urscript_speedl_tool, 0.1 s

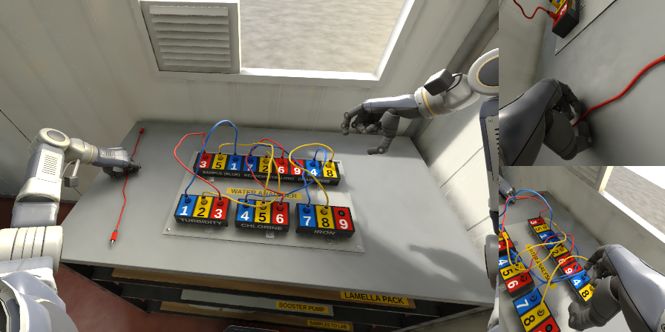R 246 336 384, -31 94 -16, -46 0 89, 39, tips 15 10 114, 15 84 116, 6 43 74, -10 41 66, -21 39 60. L -426 590 509, -9 97 24, -93 0 -36, 7, tips 17 -31 106, 18 -62 107, 6 -43 74, -10 -40 66, -21 -39 60. Base. Camera 1386, 0 73 68, 100 0 0

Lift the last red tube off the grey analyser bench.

speedl(in_tool([0.000, 0.000, 0.000, 0.00, 0.00, 0.00]), a=5) # right
rq_move(151) # right
set_thumb([0.000, 0.000, 0.000]) # right
set_index([0.000, 0.000, 0.000]) # right
set_middle([0.000, 0.000, 0.000]) # right
set_ring([0.000, 0.000, 0.000]) # right
set_little([0.000, 0.000, 0.000]) # right
speedl(in_tool([0.000, 0.000, 0.000, 0.00, 0.00, 0.00]), a=5) # left
rq_move(248) # left
set_thumb([0.000, -0.009, 0.000]) # left
set_index([-0.001, 0.017, 0.001]) # left
set_middle([0.000, 0.000, 0.000]) # left
set_ring([0.000, 0.000, 0.000]) # left
set_little([0.000, 0.000, 0.000]) # left
set_base([0.000, 0.000, 0.00])
